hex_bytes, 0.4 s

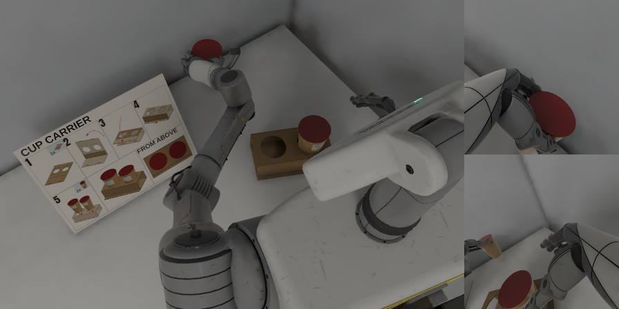R 325 962 632, -83 54 13, 15 -1 99, 104, tips 9 -10 133, 25 110 136, 6 112 135, -12 113 131. L -88 1001 885, 10 54 83, 99 -1 -12, 75, tips 11 -4 134, 25 -97 135, 7 -94 135, -11 -89 131. Base. Camera 1162, -1 88 48, 100 1 0

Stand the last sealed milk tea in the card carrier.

8007FC7FD80080080000080080080080080080080080080080080080085BA3A4FE6BD8098DE6987F77F47F8800800800800800800800800800800800800
